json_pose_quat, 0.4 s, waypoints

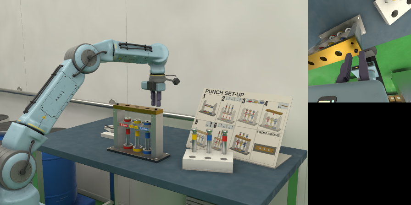R 648 -114 240, 1 0 -100, -18 -98 0, 18. Base. Camera -463 -901 497, 80 58 -18, 59 -81 0
{"arm": {"position": [0.648, -0.114, 0.240], "rotation": [0.001, -0.996, 0.091, -0.003], "gripper": 0.018}, "base": [0.000, 0.000, 0.000]}

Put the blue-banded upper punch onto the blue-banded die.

{"arm": {"position": [0.669, -0.171, 0.246], "rotation": [-0.002, -0.993, 0.075, -0.090]}, "base": [-0.001, 0.000, 0.000]}
